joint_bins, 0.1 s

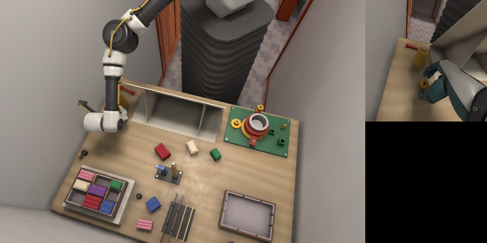R joints -21 63 56 87 -93 -139, 38 -636 45, -26 -15 -95, -30 95 -7, 44, tips 15 18 124, 24 77 125, 6 78 125, -10 40 66, -21 40 59. Torso joints 448. Base. Camera 598 -614 953, -37 23 -90, 53 85 -1

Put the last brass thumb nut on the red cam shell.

130 127 126 126 128 127 115 128 126 128 128 129 128 128 129 128 128 128 129 128 127 128 128 128 128 128
